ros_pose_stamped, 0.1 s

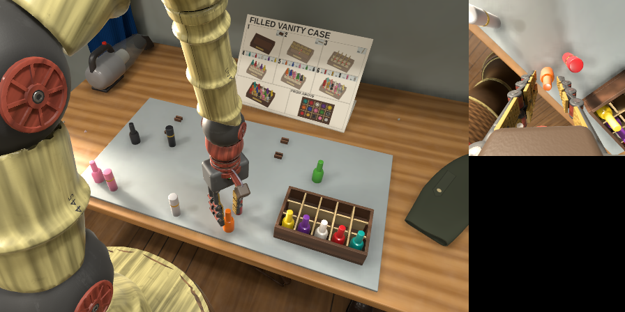R 431 13 85, 0 0 -100, 83 -56 0, 36. Base. Camera -22 -247 820, 61 32 -72, 45 -89 -1
pose: {position: {x: 0.4314, y: 0.0128, z: 0.0849}, orientation: {x: -0.884, y: -0.468, z: 0.002, w: 0.001}}
gripper: {position: 0.0362}
base: {forward: 0.0000, left: 0.0000, turn_left: 0.000}

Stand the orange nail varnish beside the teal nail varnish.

pose: {position: {x: 0.4316, y: 0.0129, z: 0.0815}, orientation: {x: -0.884, y: -0.468, z: 0.000, w: 0.000}}
gripper: {position: 0.0002}
base: {forward: 0.0001, left: 0.0000, turn_left: 0.000}
